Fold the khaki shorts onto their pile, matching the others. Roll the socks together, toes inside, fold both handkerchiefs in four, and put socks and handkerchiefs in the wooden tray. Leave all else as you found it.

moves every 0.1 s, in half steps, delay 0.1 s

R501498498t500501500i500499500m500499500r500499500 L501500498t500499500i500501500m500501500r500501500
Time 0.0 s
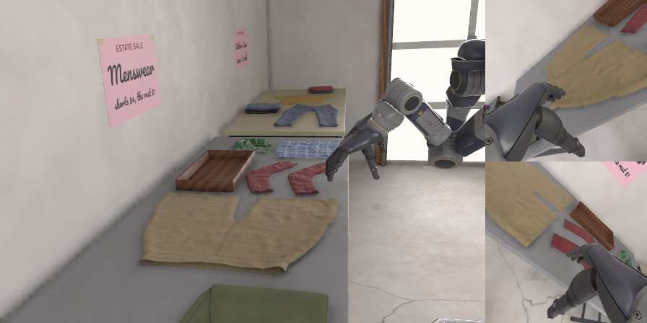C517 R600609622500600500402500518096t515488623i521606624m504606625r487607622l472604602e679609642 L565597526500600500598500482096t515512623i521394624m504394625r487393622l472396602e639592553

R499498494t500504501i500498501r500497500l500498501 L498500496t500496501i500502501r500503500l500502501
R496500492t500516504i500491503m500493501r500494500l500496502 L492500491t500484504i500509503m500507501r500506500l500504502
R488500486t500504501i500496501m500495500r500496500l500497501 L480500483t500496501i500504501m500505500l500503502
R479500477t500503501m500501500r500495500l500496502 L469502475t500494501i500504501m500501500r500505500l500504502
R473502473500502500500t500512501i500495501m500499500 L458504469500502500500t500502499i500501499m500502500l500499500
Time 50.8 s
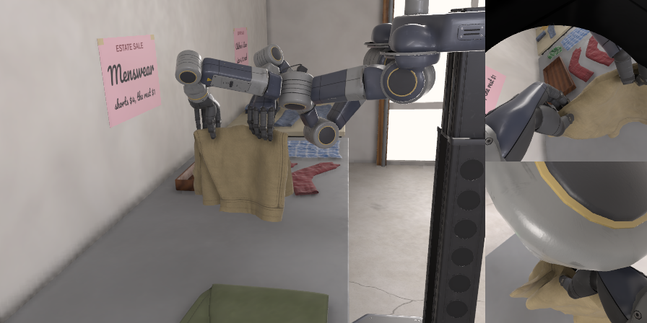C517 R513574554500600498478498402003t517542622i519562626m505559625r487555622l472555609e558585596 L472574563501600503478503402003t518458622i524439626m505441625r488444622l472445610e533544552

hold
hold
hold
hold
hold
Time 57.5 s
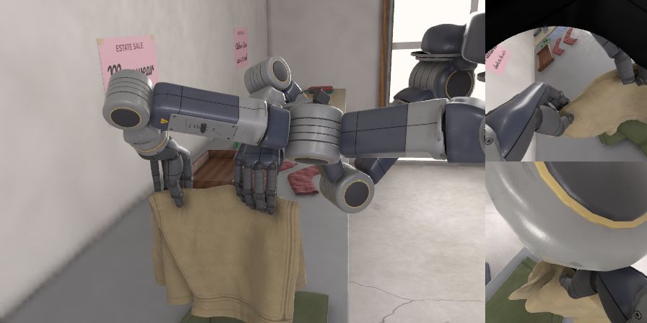C517 R504574430500600498479497402003t517542622i519562626m505559625r487555622l472555609e549585472 L463574439500600503479503402003t518458622i524439626m505441625r488444622l472445610e524544428

hold
hold
hold
hold
hold
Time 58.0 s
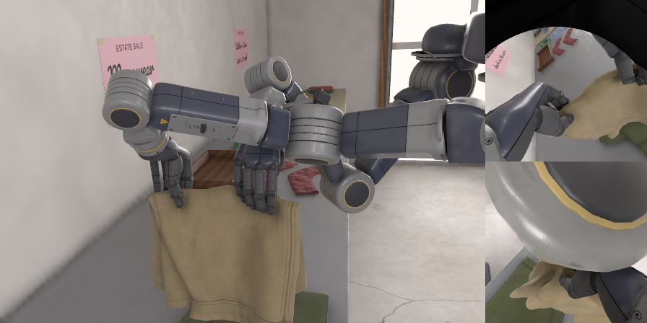C517 R504574430500600498479498402003t517542622i519562626m505559625r487555622l472555609e549585472 L463574439500600503479503402003t518458622i524439626m505441625r488444622l472445610e524544428

hold
hold
hold
hold
hold
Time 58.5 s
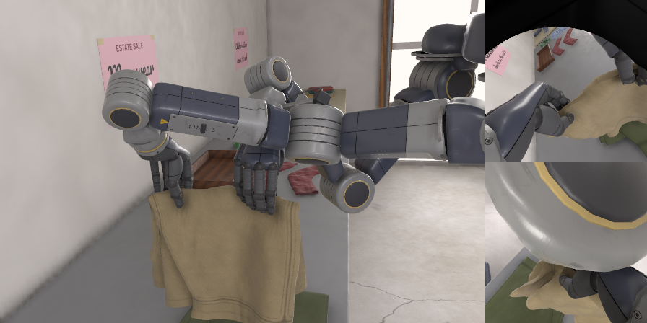C517 R504574430500600498479498402003t517542622i519562626m505559625r487555622l472555609e549585472 L463574439500600503479503402003t518458622i524439626m505441625r488444622l472445610e524544428

hold
hold
hold
hold
hold
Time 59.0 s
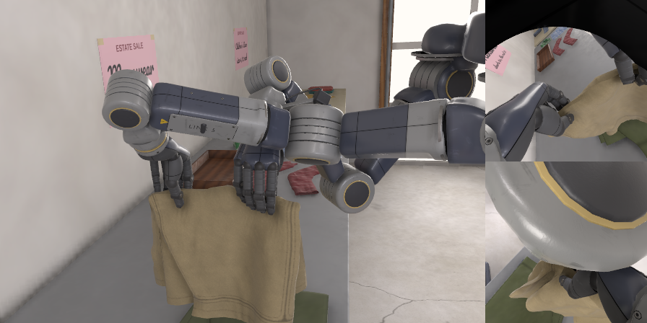C517 R504574430500600498479498402003t517542622i519562626m505559625r487555622l472555609e549585472 L463574439500600503479503402003t518458622i524439626m505441625r488444622l472445610e524544428

hold
hold
hold
hold
hold
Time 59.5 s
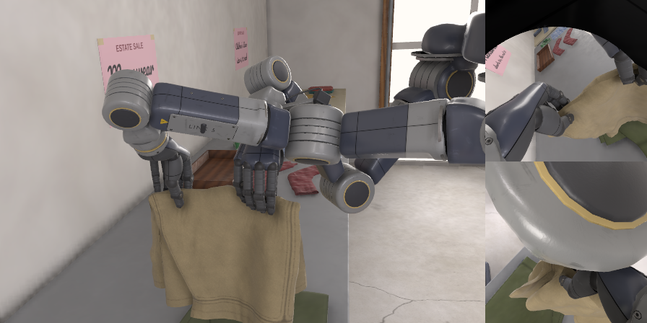C517 R504574430500600498479498402003t517542622i519562626m505559625r487555622l472555609e549585472 L463574439500600503479503402003t518458622i524439626m505441625r488444622l472445610e524544428

hold
hold
hold
hold
hold
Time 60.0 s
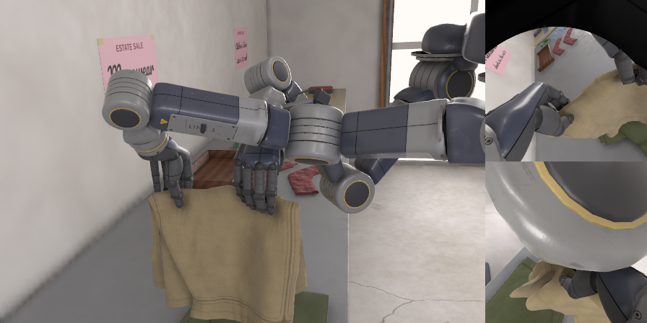C517 R504574430500600498479498402003t517542622i519562626m505559625r487555622l472555609e549585472 L463574439500600503479503402003t518458622i524439626m505441625r488444622l472445610e524544428

hold
Le499478504
Le504462511
Le506452512
Le503452510
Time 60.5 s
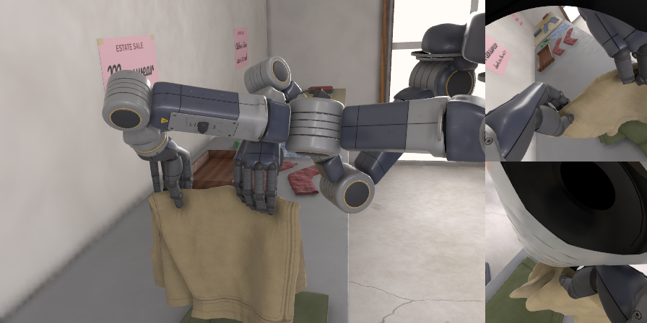C517 R504574430500600498479498402003t517542622i519562626m505559625r487555622l472555609e549584472 L463574439501600503479503402003t518458622i524439626m505441625r488444622l472445610e525540430

Re497500500 Le502454504
Le503452500
Le502450497
Le500454493
Le498454489
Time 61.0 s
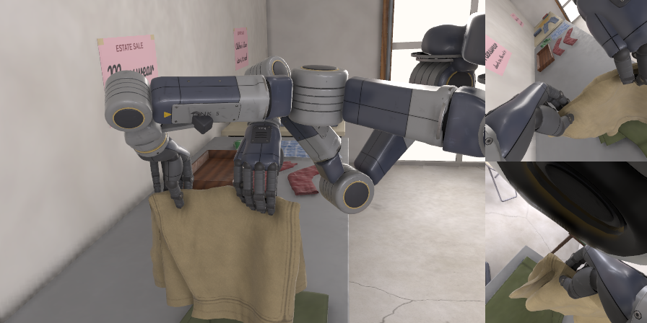C517 R504574430500600498479498402003t517542622i519562626m505559625r487555622l472555609e549585472 L463574439501600503479503402003t518458622i524439626m505441625r488444622l472445610e527526431

Le498456486
Le497458483
Le497456478
L504498498e494464478
R505498494 L506496495e497482488
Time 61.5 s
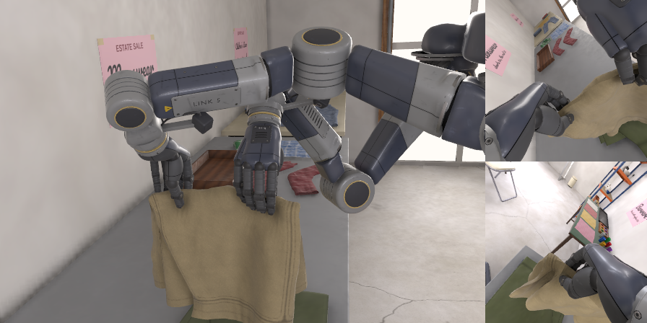C517 R504574430500600498479498402003t517542622i519562626m505559625r487555622l472555609e549585472 L463574439500600503479503402003t518458622i524439626m505441625r488444622l472445610e527511427

R509498487e497500508 L508498489
R514498478502502501500e495498514 L513498479
R515498469e493496512 L517498470500502500500
R517498460501502498500e495494504 L519498464
R518498459e499494492 L518498459500502500500
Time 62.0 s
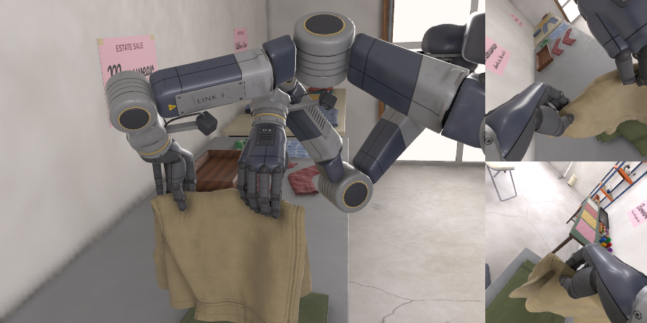C517 R506574425499600498478498402003t517542622i519562626m505559625r487555622l472555609e548584473 L466574434500600503478503402003t518458622i524439626m505441625r488444622l472445610e528509427

R518498456502502501500 L516498457
R516500455502502501500 L515498456500502500500
R512498454502502501500 L512498457
R509498454503502500500 L511498458500502500500e488488476
R508498456 L508500459e488480469
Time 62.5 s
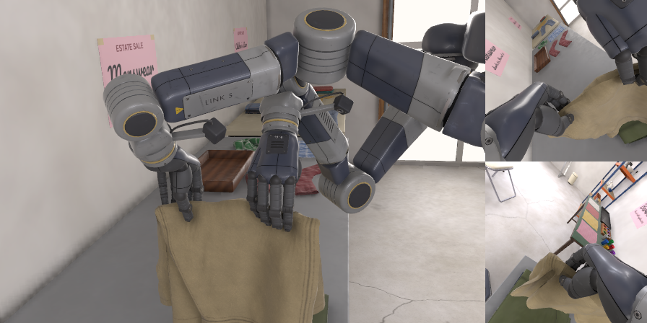C517 R510574411500600501476501403003t517542622i519562626m505559625r487555622l472555609e548582468 L470574421500600503476503403003t518458622i524439626m505441625r488444622l472445610e526507424

R506498455502504501500 L505498456500502500500e485490469
R503498455 L504498458498502499500e484492468
R500498456500502500500 L501498458498502499500e485488464
R498500456500502500500 L496500458e483492463
R496502458502502501500 L495504459500502500500e482502467
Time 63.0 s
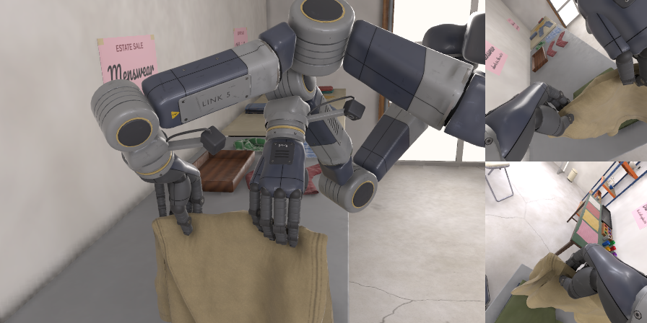C517 R510574400501600502475502403003t517542622i519562626m505559625r487555622l472555609e547579463 L470574410501600503475503403003t518458622i524439626m505441625r488444622l472445610e524503417

R495506464 L495506466e483506470
R495508474 L496508475e486506475
R497504483 L497506483
R500500493 L500502493
R503500500 L501498498499500502500
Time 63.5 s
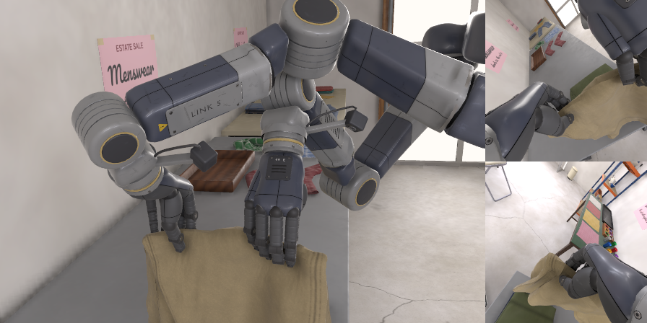C517 R508576390501600503474503404003t517542622i519562626m505559625r487555622l472555609e547576458 L468576401501600503474503404003t518458622i524439626m505441625r488444622l472445610e520504409

hold
hold
L503498502
hold
hold
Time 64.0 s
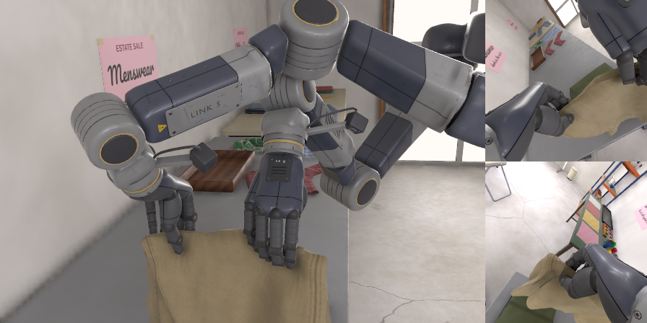C517 R508576390500600503474503404003t517542622i519562626m505559625r487555622l472555609e547577458 L468576401501600503474503404003t518458622i524439626m505441625r488444622l472445610e520504409

R505496504 L504498505
hold
hold
R503498502
hold
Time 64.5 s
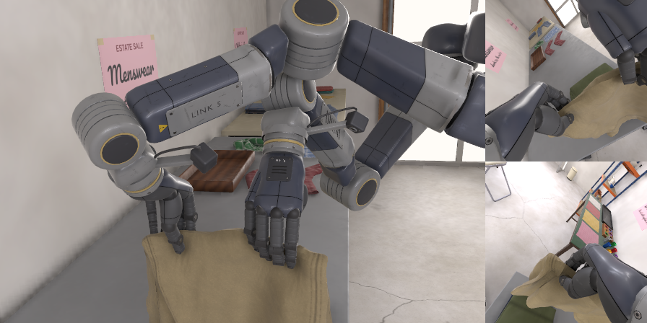C517 R508576390500600503474503404003t517542622i519562626m505559625r487555622l472555609e547577458 L468576401501600503474503404003t518458622i524439626m505441625r488444622l472445610e520504410

hold
hold
hold
hold
hold
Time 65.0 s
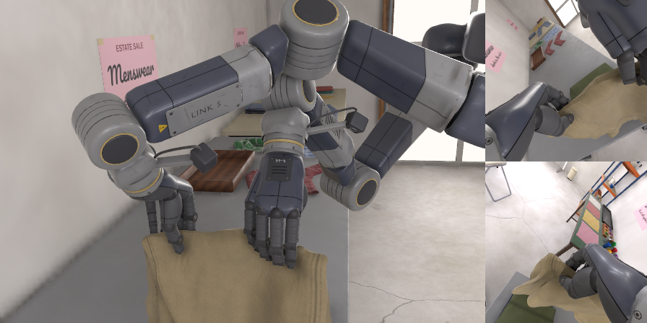C517 R508576390500600503474503404003t517542622i519562626m505559625r487555622l472555609e547577458 L468577401501600503474503404003t518458622i524439626m505441625r488444622l472445610e520504410

hold
hold
hold
hold
hold
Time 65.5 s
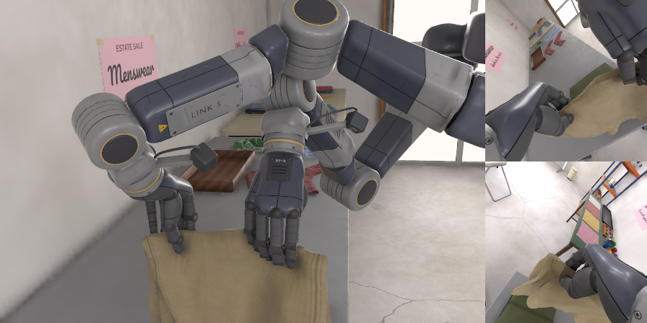C517 R508576390500600503474503404003t517542622i519562626m505559625r487555622l472555609e547577458 L468577401501600503474503404003t518458622i524439626m505441625r488444622l472445610e520504410

hold
hold
hold
hold
hold
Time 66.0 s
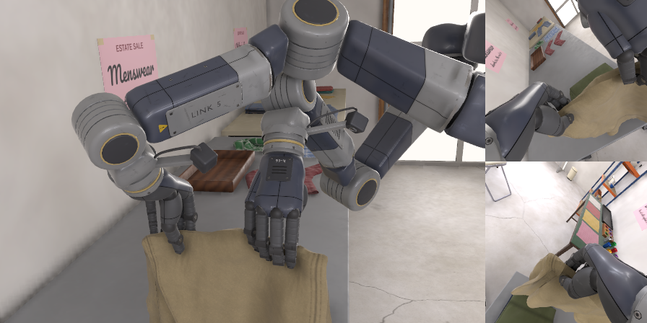C517 R508576390500600503474503404003t517542622i519562626m505559625r487555622l472555609e547577458 L468577401501600503474503404003t518458622i524439626m505441625r488444622l472445610e520504410

hold
R503500502 L505500504
R504506505 L504504505
R506512509497500500500 L504512508497500500500
R506518512 L506520512
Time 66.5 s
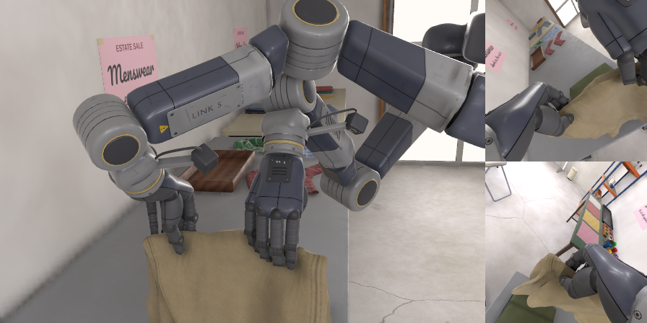C517 R509577391500600503474503403003t517542622i519562626m505559625r487555622l472555609e547577459 L468577401500600503474503404003t518458622i524439626m505441625r488444622l472445610e520504410

R505524516496500502500 L507524518496500502500
R506526519496500502500 L506526519496500502500
R507526520496500502500 L507526520494500501500
R509524522496502502500 L509524522494500501500
R509524524494502501500 L508522523496500502500
